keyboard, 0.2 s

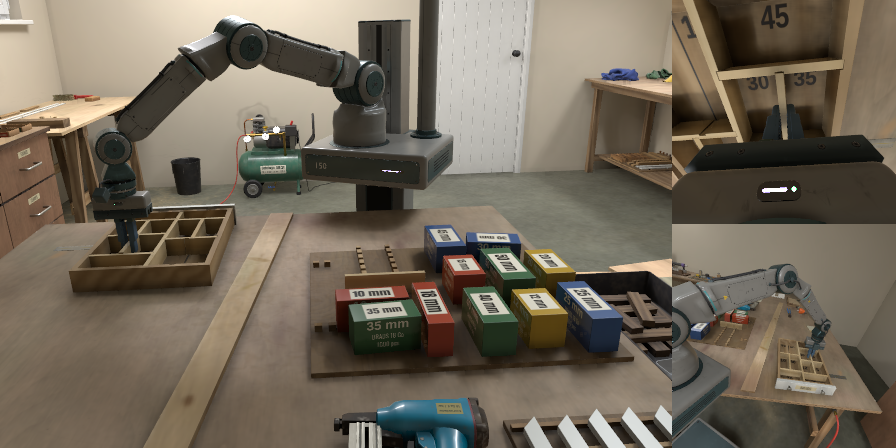R -466 446 1138, 1 100 -1, -100 1 -4, 8. Base. Camera 485, -1 34 94, 100 3 0

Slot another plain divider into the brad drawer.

> f4 z11
